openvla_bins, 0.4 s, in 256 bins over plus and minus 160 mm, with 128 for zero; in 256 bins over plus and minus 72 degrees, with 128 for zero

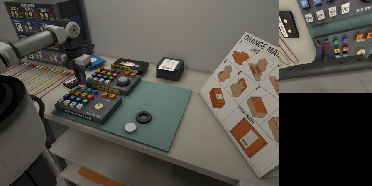R -250 -50 796, 4 82 57, 91 20 -36, 12. Base. Camera 470, -4 -82 -57

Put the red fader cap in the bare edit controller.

113 131 134 128 129 128 0 128 128 128
